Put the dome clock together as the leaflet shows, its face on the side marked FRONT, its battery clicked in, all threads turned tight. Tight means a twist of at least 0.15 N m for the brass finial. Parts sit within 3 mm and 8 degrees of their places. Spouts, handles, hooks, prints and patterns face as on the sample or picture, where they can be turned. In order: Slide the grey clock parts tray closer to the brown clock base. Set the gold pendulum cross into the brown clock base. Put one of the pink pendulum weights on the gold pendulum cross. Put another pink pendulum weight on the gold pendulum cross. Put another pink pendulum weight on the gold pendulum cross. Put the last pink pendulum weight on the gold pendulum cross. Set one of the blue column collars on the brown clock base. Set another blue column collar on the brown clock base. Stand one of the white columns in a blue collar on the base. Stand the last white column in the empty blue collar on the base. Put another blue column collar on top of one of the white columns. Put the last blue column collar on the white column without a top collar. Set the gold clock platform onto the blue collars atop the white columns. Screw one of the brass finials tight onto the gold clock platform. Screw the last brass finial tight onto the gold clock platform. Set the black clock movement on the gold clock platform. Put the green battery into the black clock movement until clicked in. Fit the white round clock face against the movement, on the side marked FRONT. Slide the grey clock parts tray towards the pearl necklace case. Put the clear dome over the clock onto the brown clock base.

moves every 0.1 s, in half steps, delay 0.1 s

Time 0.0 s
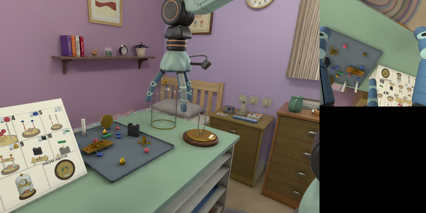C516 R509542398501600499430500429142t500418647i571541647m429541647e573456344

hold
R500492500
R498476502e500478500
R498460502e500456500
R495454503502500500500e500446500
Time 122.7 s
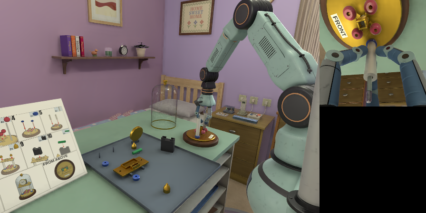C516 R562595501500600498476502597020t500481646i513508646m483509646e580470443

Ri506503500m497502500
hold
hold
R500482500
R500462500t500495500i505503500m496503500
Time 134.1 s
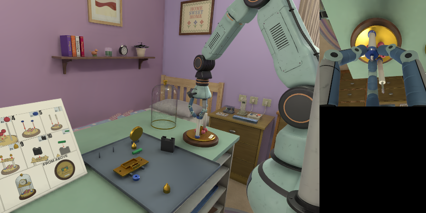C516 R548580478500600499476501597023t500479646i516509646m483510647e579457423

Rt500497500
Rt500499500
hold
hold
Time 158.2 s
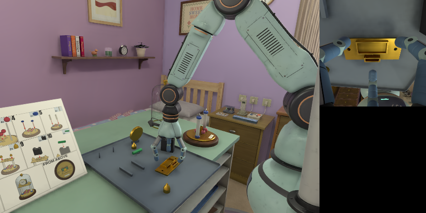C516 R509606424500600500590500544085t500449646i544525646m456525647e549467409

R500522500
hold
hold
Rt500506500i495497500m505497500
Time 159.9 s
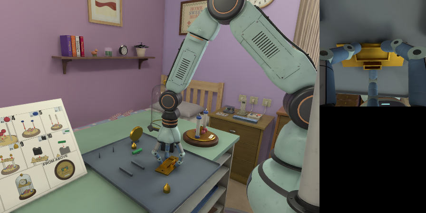C516 R509611424500600500590500544052t500469645i526509644m464522647e546469410

R500484500t500503499i494505499m516489496
R500482500t500501500i496506500m513490497
R500488500t500499500i498508500m510491497
Rt500498500i499509501m509492498
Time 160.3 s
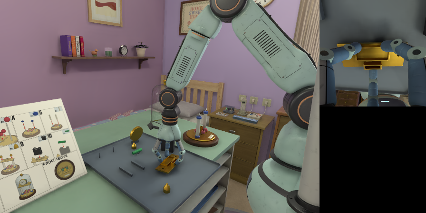C516 R509607424501600499590499544052t500468645i527509644m464521647e548468409

Ri499508500m509494498
Rt500505499i496499499m512494498
R500502500t500498502i505501502m499502502
R500508500m497503502
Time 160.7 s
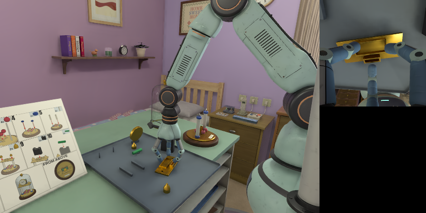C516 R509607424501600499590499544047t500468645i525517645m473515645e548467409

R500510500
Rt500498500
Ri501500500
Rt500498500i501501500m498501500
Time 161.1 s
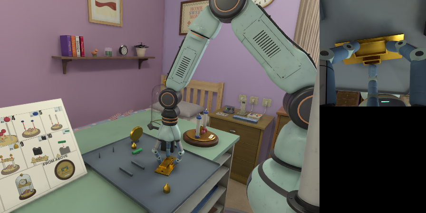C516 R509609424501600499590499544054t500465647i530518647m470517647e547468410

Rt500487500i512506500m488507500
Rt500486500i513507500m487507500
Rm489506500
hold
Rt500498500
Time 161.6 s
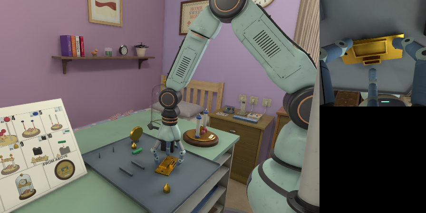C516 R509609424501600499590499544079t500452647i541524647m459524647e547468410

hold
hold
R498500500500496500500
R496500499500490500500
R494502499500486500500
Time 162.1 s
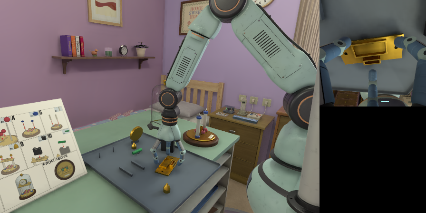C516 R509609424501600499589499545084t500450647i543525647m457525647e547468410

R494502499502484502500
R494504499502486502500
R496508499500490500500
R498514500
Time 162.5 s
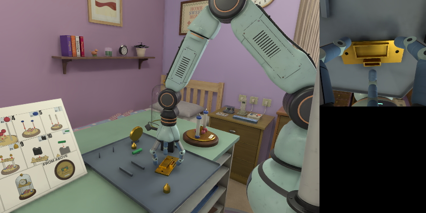C516 R508609424500600500584500555084t500450647i543525647m457525647e546469409

R500516500500498500500
R500510500
hold
hold
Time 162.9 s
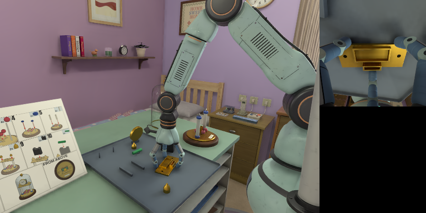C516 R507612424500600500582500557084t500450647i543525647m457525647e544471410

Rt500505500i496498500m504498500
hold
Rt500505500i496498500m504498500
Rt500505500i496498500m504497500
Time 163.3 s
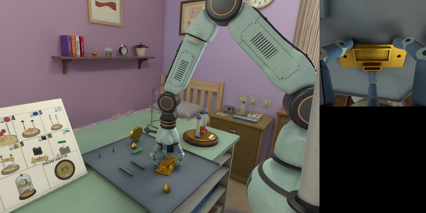C516 R507612424500600500582500557077t500454647i540523647m460523647e544471410

Rt500505500i496497500m504497500
Rt500501500i499499500m501499500
Rt500505499i494497499m506497499
Rt500508498i489494497m511494497
Rt500511498i486493497m514492497
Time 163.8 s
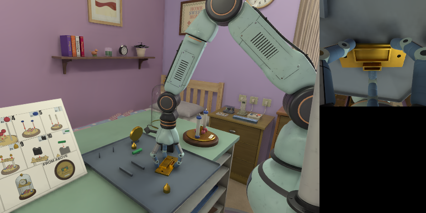C516 R507612424500600500582500557069t500458647i537521647m462522647e544471410

Rt500508498i488495497
Rt500507499i491500499
Rt500503499i495504499m510494498
Rt500502500i497506500m507494499
Ri496506500
